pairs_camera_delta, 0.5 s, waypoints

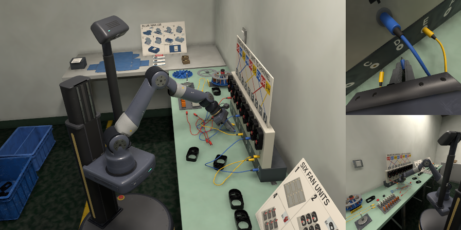R 329 79 1724, 66 73 16, -34 48 -81, 11. Base. Camera 956, -6 -87 -49

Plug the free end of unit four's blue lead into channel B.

position x=-19 y=-72 z=+15 rotation rx=-0.7 ry=-7.8 rz=-4.0 grip=-10 | base forward=+0 left=+0 turn_left=+0.0
